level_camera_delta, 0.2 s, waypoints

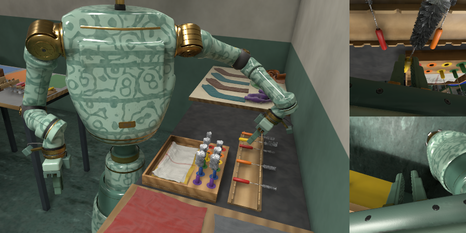R -352 600 671, 2 99 -13, -18 13 97, 15. L 348 550 952, -47 87 11, -47 -15 -87, 13. Base. Camera 646, 2 43 90, 100 -5 0

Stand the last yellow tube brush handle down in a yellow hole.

R500500500 L494492495488510496496 B500500500
